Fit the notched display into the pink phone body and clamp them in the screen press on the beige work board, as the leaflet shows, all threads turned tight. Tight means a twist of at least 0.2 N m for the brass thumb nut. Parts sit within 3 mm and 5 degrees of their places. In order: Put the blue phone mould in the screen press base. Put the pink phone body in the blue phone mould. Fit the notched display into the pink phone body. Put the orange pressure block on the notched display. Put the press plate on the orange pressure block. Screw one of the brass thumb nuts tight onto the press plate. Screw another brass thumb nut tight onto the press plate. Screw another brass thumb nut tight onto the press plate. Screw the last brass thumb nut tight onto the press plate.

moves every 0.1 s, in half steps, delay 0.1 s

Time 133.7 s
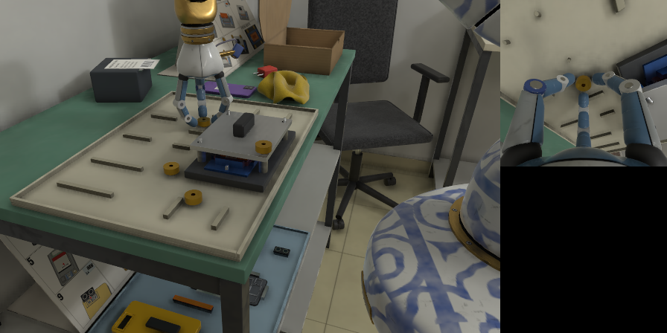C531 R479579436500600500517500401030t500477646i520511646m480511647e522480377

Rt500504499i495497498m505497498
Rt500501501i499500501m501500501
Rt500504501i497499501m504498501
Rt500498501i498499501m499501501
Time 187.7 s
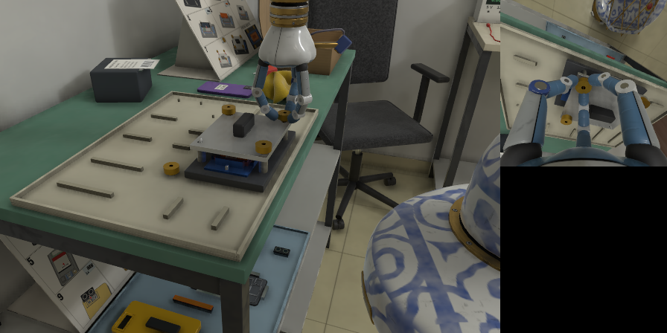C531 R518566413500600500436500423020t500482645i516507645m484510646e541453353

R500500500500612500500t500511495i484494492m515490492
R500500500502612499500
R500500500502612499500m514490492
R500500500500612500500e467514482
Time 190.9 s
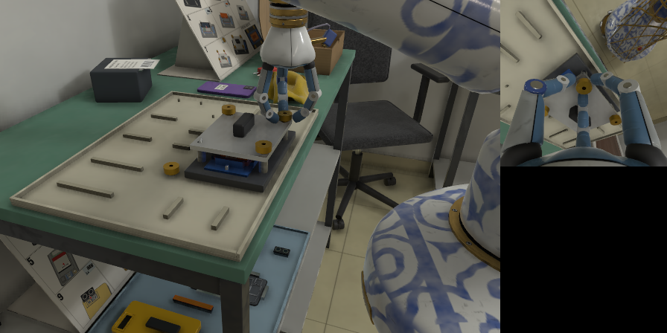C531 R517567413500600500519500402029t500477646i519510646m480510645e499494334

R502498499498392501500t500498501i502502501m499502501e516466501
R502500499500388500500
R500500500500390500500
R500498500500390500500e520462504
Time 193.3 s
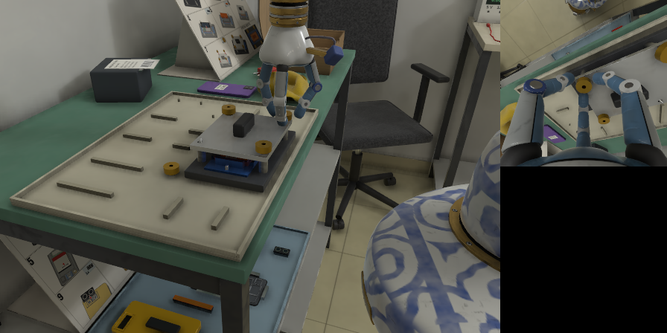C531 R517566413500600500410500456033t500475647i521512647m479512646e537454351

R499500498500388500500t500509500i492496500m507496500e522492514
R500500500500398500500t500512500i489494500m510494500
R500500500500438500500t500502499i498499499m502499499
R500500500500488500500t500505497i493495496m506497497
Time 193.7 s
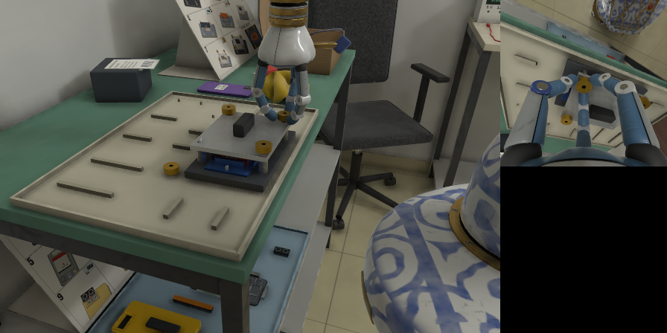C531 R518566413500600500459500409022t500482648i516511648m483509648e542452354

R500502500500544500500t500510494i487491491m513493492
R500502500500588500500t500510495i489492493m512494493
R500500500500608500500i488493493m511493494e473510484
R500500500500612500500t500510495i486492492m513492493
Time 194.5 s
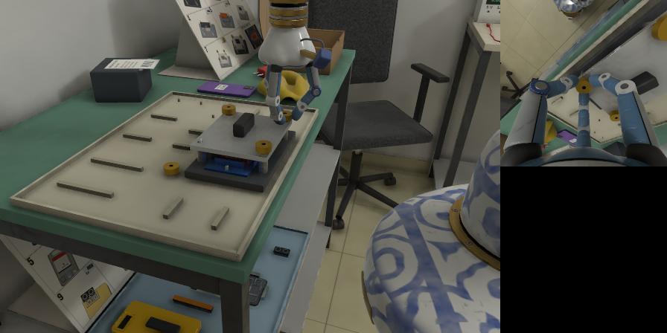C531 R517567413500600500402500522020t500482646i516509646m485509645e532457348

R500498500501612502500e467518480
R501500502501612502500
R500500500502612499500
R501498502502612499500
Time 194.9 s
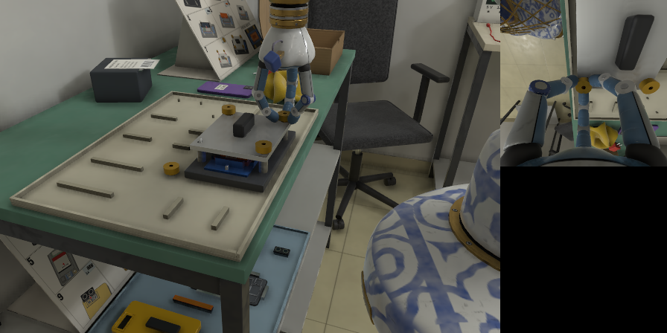C531 R517567413500600500452500588020t500482646i516509646m485509646e524461344

R501500502500612500500e460532481
R503500501500610500500
R502498499500610500500
R502500499502612499500e463538482
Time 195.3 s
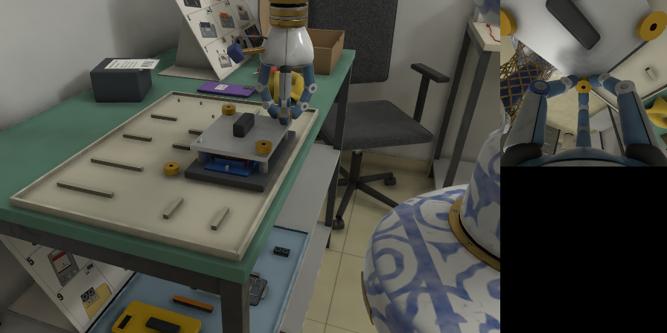C531 R517567413500600500532500595020t500482646i516508646m485509646e516468340

R501500502502612499500
R501498502502612499500
R503498501500612500500e465540487
R501500502500612500500
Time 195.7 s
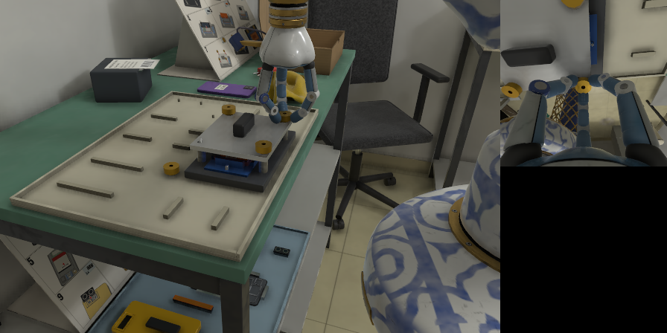C531 R517567413500600500592500539020t500482646i515508646m484508646e509476337

R501500502502612499500
R500498500502612499500e475540489
R500498500502612499500t500513494i485492492m515491491
R501498502501612502500e478540495
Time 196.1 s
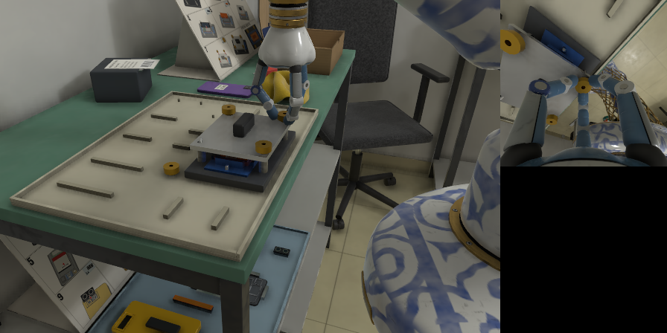C531 R517567413500600500590500457020t500482646i515509646m484509646e503485335

R501498502501612502500
R501498502500612500500t500509496i488493494m512493494
R501498502500612500500t500503499i496497498m504497498e483538501
R501498502502604499500t500499500i501500500m499500500
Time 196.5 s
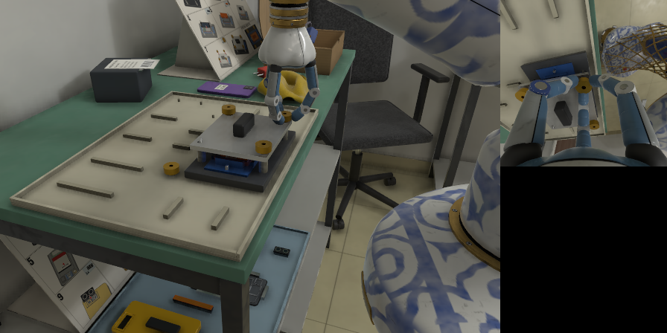C531 R517567413500600500528500404021t500482646i516509646m484509646e499493334

R501498502502564499500t500498500m499500500
R501500502500522500500t500497500i501500500m498500500
Rt500497500i501501500
R500500500t500497500i503502499m497501499
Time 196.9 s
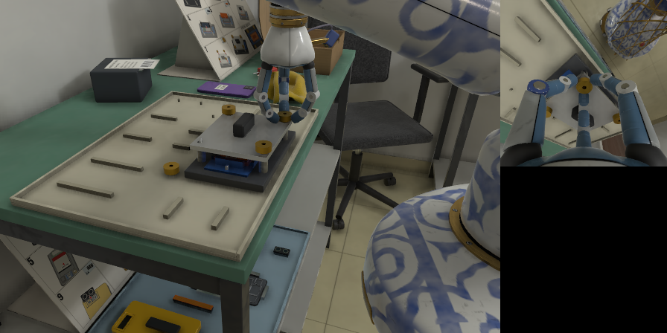C531 R517567413500600500500500400026t500479646i518510647m481511647e498496334

Rm497501499
hold
R500500500500480500500t500498500i502501500m499501500
R500498500500438500500e507482501
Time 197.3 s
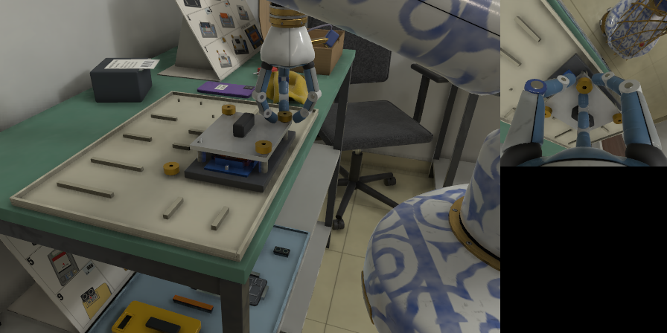C531 R517567413500600501506501400031t500477646i520512646m479512646e498495334

R502498499497406499500m500501501
R502498499499396498500e514468502
R500500500500394500500
R499500498500394500500t500499501e519466502
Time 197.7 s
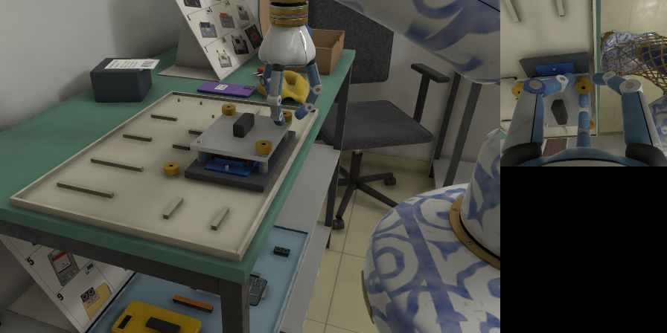C531 R517567413500600500572500431033t500476646i521512646m479513647e501488335

R500498500498394501500
R500498500498394501500e520464506
R502500499500392500500
R499500498500392500500
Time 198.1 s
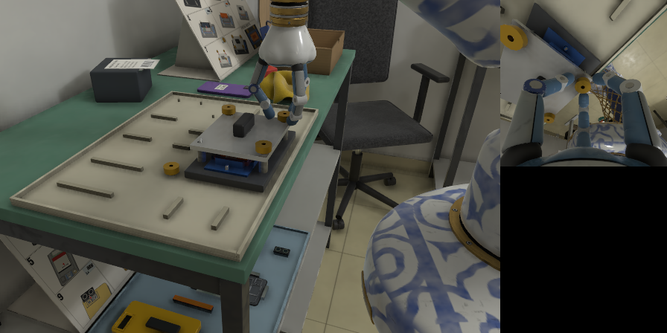C531 R517567413500600500600500504034t500475647i521512646m479513647e506480336

R500498500500394500500e526466508
R500498500500394500500
R500500500500394500500
R500500500500394500500e531466514
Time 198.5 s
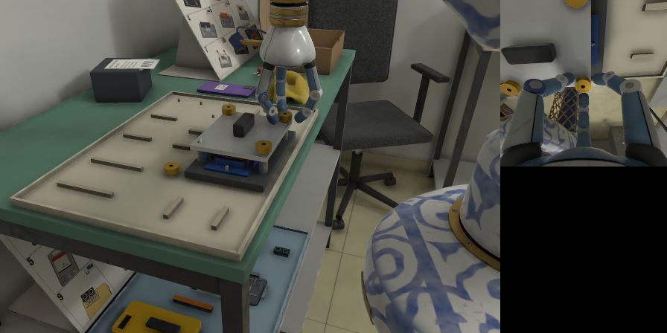C531 R517567413500600500567500574034t500475647i521512646m479513647e512472338

R500500500497394499500
R499498498497394499500
R500498500500394500500e534468515
R500498500500394500500
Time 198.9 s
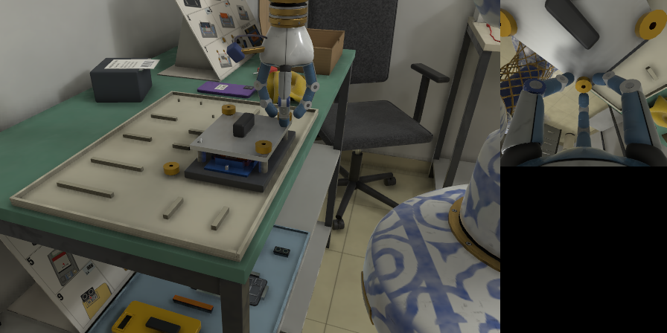C531 R517566413500600500493500600034t500475647i521512646m479513647e520465341

R500500500500394500500
R500500500498394501500e535476519
R500498500498394501500
R498498501500394500500
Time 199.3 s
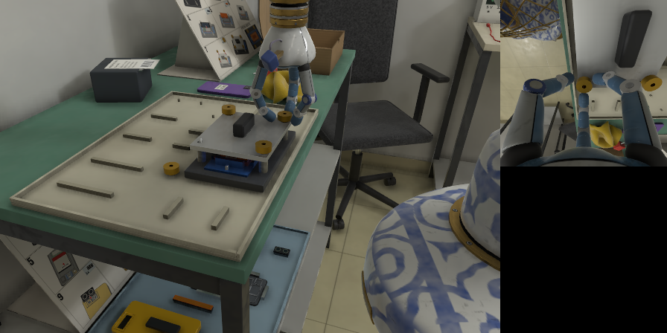C531 R517566413500600500424500565034t500475647i521512646m479513647e527459346

R500498500500394500500
R500498500500394500500e527486516
R500500500500394500500
R499500498499394498500
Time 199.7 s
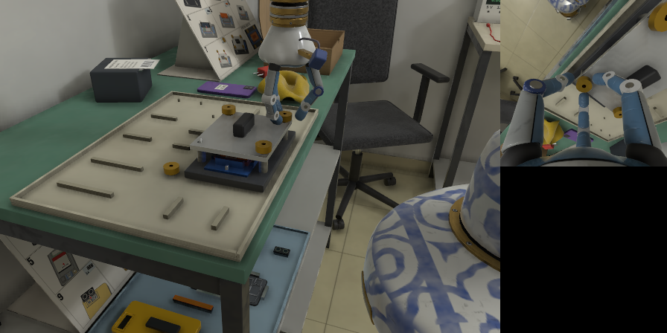C531 R517566413500600500400500490034t500475647i521512646m479513647e534455349

R500498500499394498500
R500498500500394500500
R500500500498394501500t500506500i497498501m505497500e522492514
R500500500498394501500t500512500i492495501m509494500
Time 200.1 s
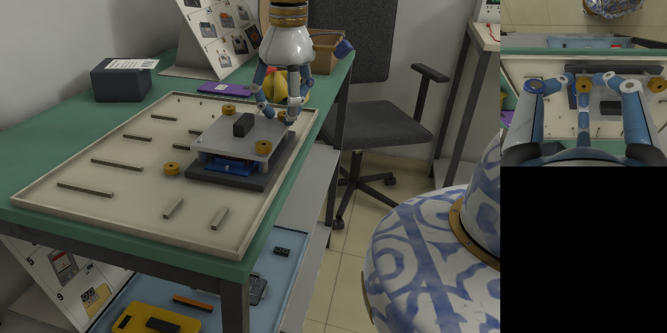C531 R517566413500600500438500422032t500476647i521512646m479512647e540453353

R498500501500414500500t500512500i490494501m510494500
R500500500500458500500t500504500i495497500m505497500
R499502498500512500500t500504497i495497497m505497497
R499502498500564500500t500510495i489493493m512493493
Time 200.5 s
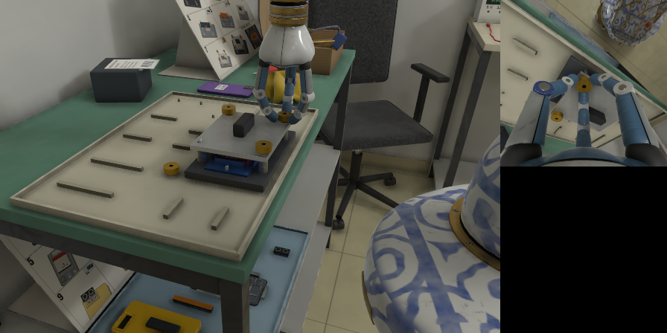C531 R517566413500600500467500406021t500482648i517510648m484509648e542453354

R500502500500598500500t500516492i483490489m518490489e475508485
R500502500500610500500t500517492i481490489m518489489
R500500500500612500500
R500500500500612500500
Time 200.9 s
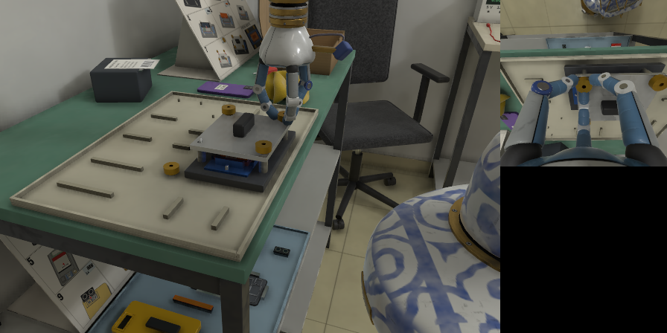C531 R517567413500600500410500456019t500483647i516508647m485509647e537454351

R499500498502612499500e466514478
R499500498502612499500
R499500498500612500500
R500500500500612500500e465520481
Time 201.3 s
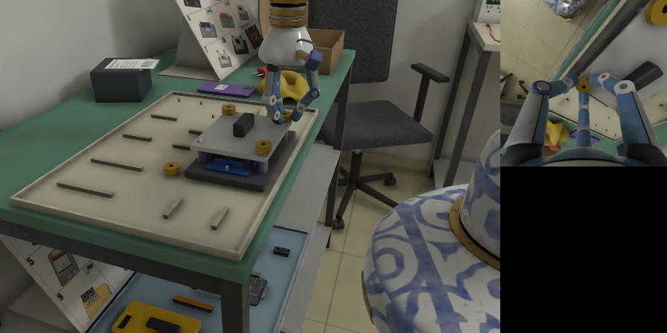C531 R517567413500600500408500538019t500483647i516509647m485509647e530457347

R500500500500612500500
R500500500500612500500
R500500500500612500500e461528478
R500500500502612499500m517488489
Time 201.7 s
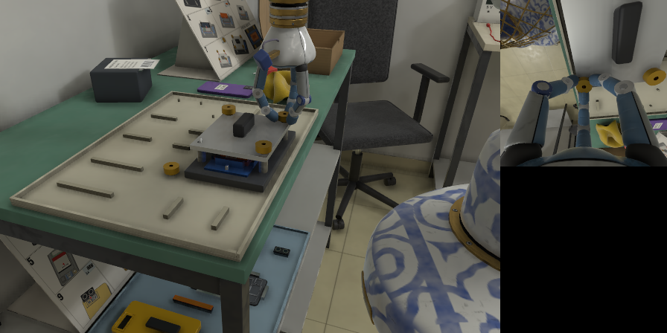C531 R517567413500600499467501594019t500483647i516509647m485509647e522463343

R500500500502612499500
R500500500503612501500e462534480
R500500500502612499500
R501500502500610500500
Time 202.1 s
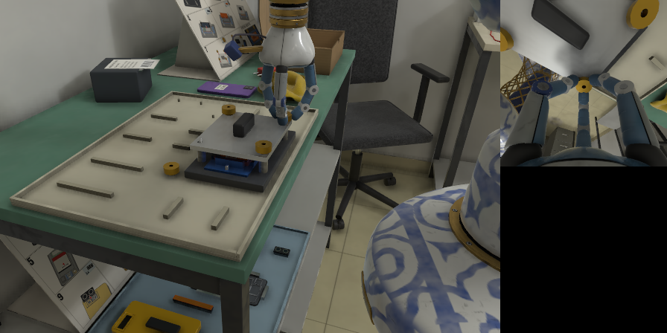C531 R517567413500600500548500588019t500483647i516509647m485509647e514470339

R501500502500610500500e465540487
R501500502502612499500
R501500502502612499500
R503498501502612499500e473540488
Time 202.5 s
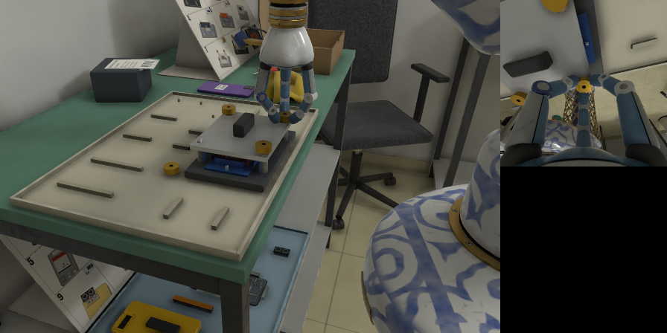C531 R517567413500600500597500523019t500483647i516509647m485509647e507478336

R503498501502612499500
R502500499500612500500
R503500501500612500500e476540496
R503498501502612499500
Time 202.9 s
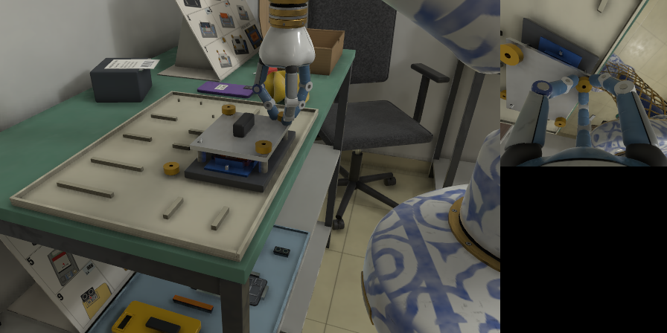C531 R517567413500600500582500443019t500483647i516509647m484509647e502487335

R502498499502612499500t500509496i490495495m510493495
R502498499500612500500t500501500i499499500m501499500e484538499
R502498499500590500500t500499500i501500500m500501500
R500500500500546500500t500499500i502501500m499501500
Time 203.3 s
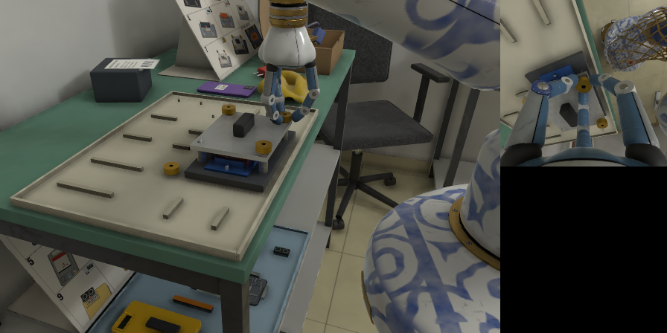C531 R517567413500600500518500402022t500481648i517509647m483510647e498494334

Rt500498499m499501499
Rt500498499i502502499m498500499
R500500500500500500500t500493499i505503499m494503499
Rt500495500i504503500m495502500
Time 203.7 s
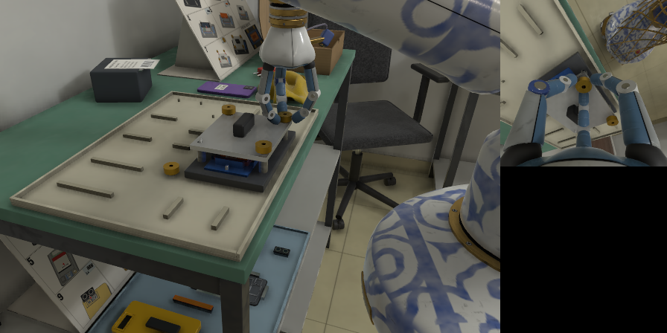C531 R517567413500600500512500401028t500478647i519511646m481511646e498495334

Rm497502500
R500498500500478500500
R500498500500436500500e507482501
R502498499500404500500
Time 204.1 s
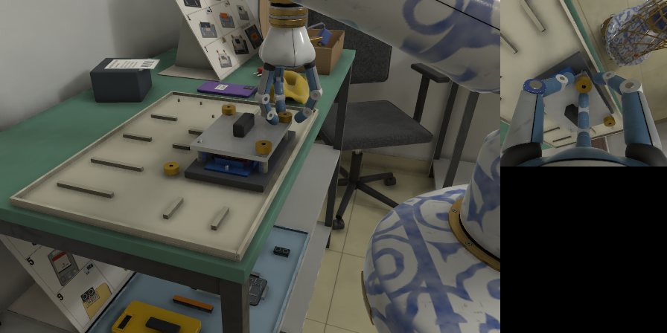C531 R517567413500600500534500406035t500475647i522513647m478513647e499493334

R502498499500392500500e517466503
R500498500499390498500
R500500500499392498500
R500500500498392501500e520464506
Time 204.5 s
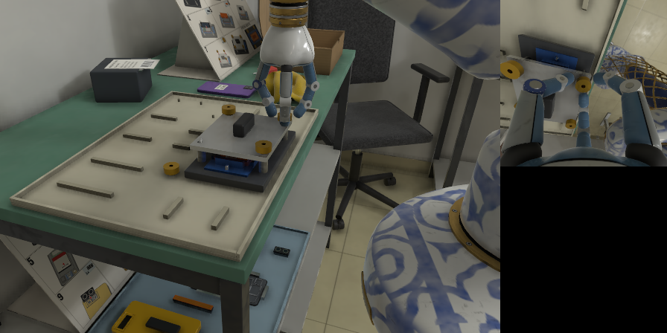C531 R517567413500600500591500460035t500475647i522513647m478513647e503485335

R502500499498390501500
R500500500500390500500
R500498500500392500500e525462506
R500498500500392500500
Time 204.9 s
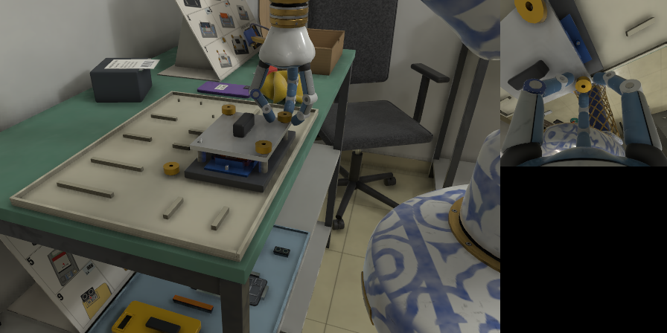C531 R517566413500600500592500539035t500475647i522513647m478513647e508477336

R500500500500390500500e527464512
R500500500500390500500
R500500500499390498500
R500498500499392498500e534468517
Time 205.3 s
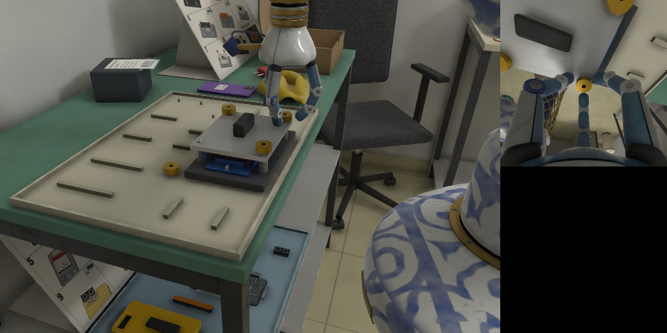C531 R517567413500600500533500594035t500475647i522513647m478513647e515468339

R500498500498392501500
R500500500498390501500e537470518
R501498502500390500500
R500498500500392500500
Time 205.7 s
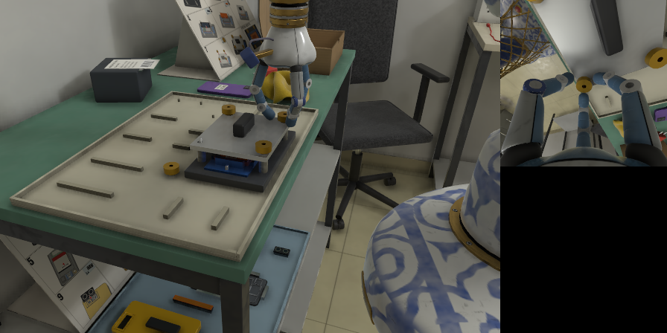C531 R517566413500600500453500589035t500475647i522513647m478513647e524462343

R500498500498392501500e533478518
R500500500497392499500
R500500500500392500500
R500498500500390500500t500506500i495497500m504497500
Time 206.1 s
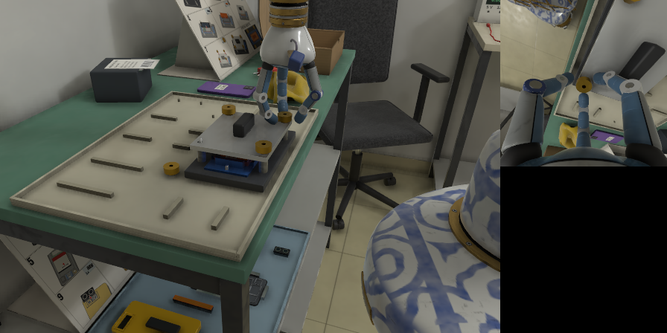C531 R517566413500600500404500527035t500475647i522513647m478513647e531457348

R500498500500390500500t500512500i491494500m509495500
R498500501500412500500t500512500i489494500m510494500e518490511
R500500500500458500500t500504498i496498498m504498498
R499502498500510500500t500510494i487492492m512493493
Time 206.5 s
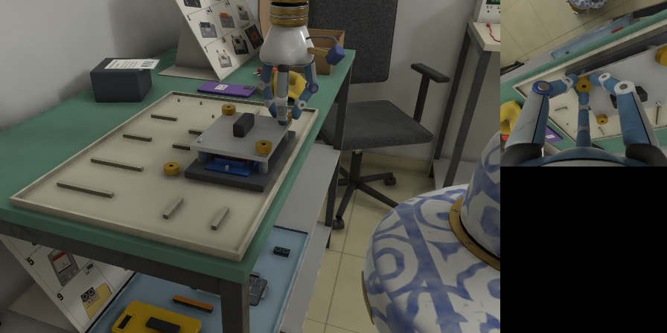C531 R517566413500600500405500467021t500482648i516510648m483509648e536455350

R500504500500558500500t500518488i478486483m522487484
R500500500500590500500t500523487i473484481m527485481
R500500500500602500500
R500500500500602500500e467518480
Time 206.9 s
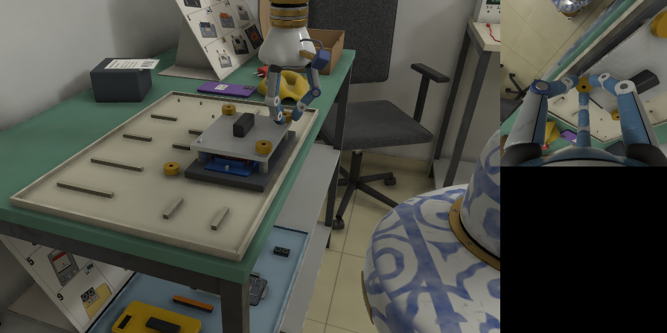C531 R517567413500600500403500524019t500483646i515508646m485510645e532457348

R500498500500602500500t500521488
R500498500502604499500
R500500500502604499500e464524479
R500498500500602500500m524484483
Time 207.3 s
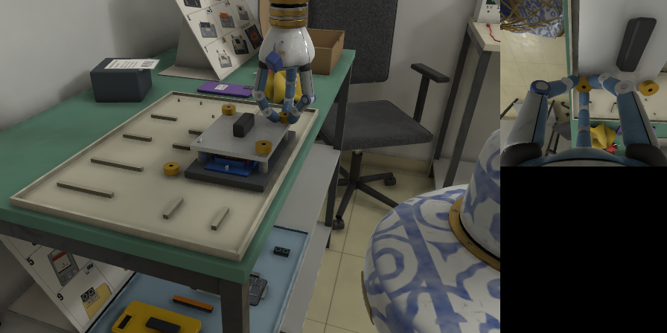C531 R517567413500600500448500585019t500483646i516508646m485510645e524461344

R501498502500602500500
R501498502502602499500e465530481
R502498499502602499500
R502498499503602501500e466534483
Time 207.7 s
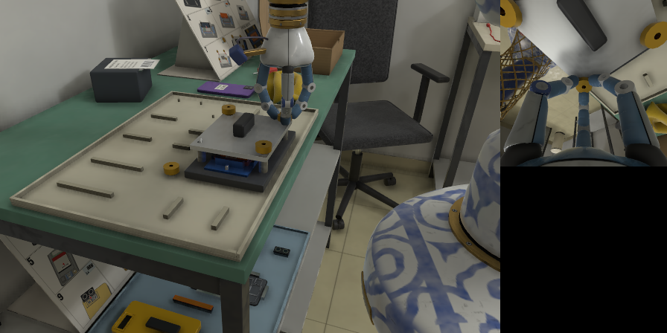C531 R517567413500600500521500598019t500483646i516508646m485509645e517468340

R503498501500602500500
R503498501500604500500
R503498501502604499500
R502498499502602499500e469540486
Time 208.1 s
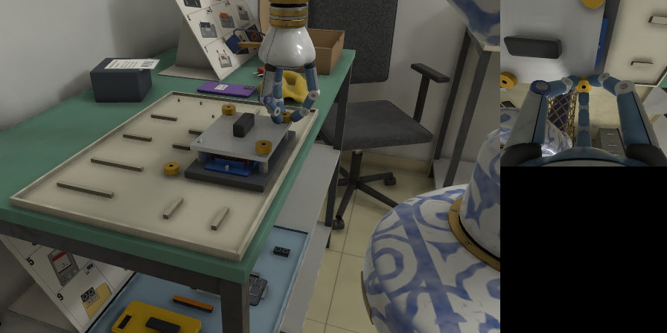C531 R517567413500600500584500555019t500483646i516508646m485509645e510475337

R502498499500602500500
R503498501500598500500
R503498501502590499500i473486481m524483482
R502498499502582499500e481532491
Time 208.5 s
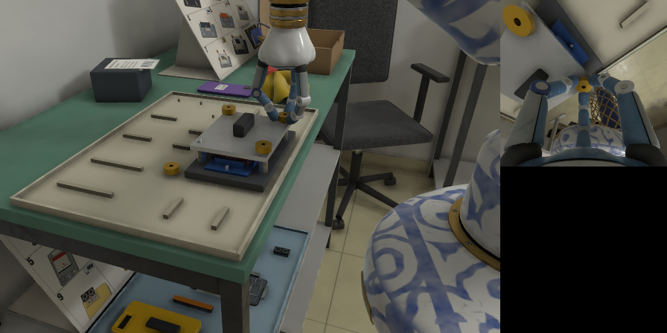C531 R517567413500600500599500485019t500483646i515508646m485509645e505482335

R502498499500580500500
R502498499500580500500
R502498499500580500500e484530499
R503498501500580500500i472489482m522482483
